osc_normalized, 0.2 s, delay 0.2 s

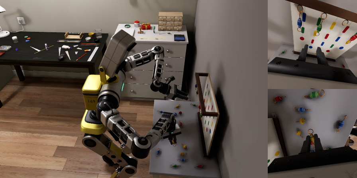R 438 -172 69, 22 0 -98, -94 -28 -21, 14. L 512 57 249, 94 -1 -35, 0 -100 2, 30. Base. Camera 333 -1134 1205, -10 79 -61, 99 11 -3

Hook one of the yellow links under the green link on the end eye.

[0.028, 0.005, 0.066, 0.061, -0.138, -0.171, 0.83, -0.081, 0.023, -0.117, -0.019, 0.222, -0.001, 0.45, 0.000, 0.000, 0.000]
